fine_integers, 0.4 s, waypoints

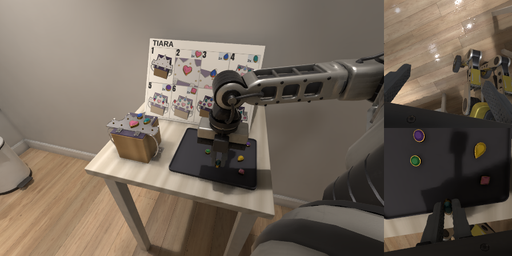R 307 -308 819, 0 0 -100, -78 -62 0, 14. L 258 362 1090, 0 0 -100, 0 -100 0, 110. Base. Head -39 39. Camera 106 -54 1189, 60 -49 -63, -63 -78 0
30736,-30773,81929,-28238,13668,-31,1377,25830,36161,108984,-31415,12,-12,11000,0,0,0,-6798,6840

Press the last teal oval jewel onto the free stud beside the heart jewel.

43155,-24655,90090,-29637,10354,41,677,25886,36184,108958,-31418,9,3,11000,-1,0,-2,-6784,6839
